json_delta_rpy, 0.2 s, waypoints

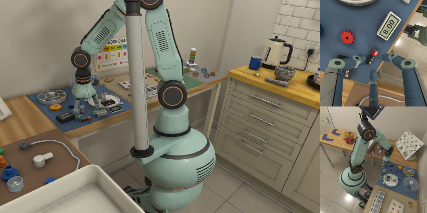R 212 265 40, 0 -1 -100, -100 7 0, 41, tips 0 -29 147, 25 14 147, -25 14 147. Base. Camera -640 677 582, 62 -63 -47, -68 -73 10

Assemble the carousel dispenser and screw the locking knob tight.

{"arm": {"position": {"x": -1.1, "y": -0.1, "z": -3.8}, "rotation": {"roll": 0.4, "pitch": 0.1, "yaw": 0.9}, "thumb": {"thumb_x": 0.0, "thumb_y": -0.1, "thumb_z": 0.0}, "index": {"index_x": 0.1, "index_y": 0.0, "index_z": 0.0}, "middle": {"middle_x": -0.1, "middle_y": 0.0, "middle_z": -0.1}}, "base": {"forward": -0.1, "left": -0.1, "turn_left": 0.0}}
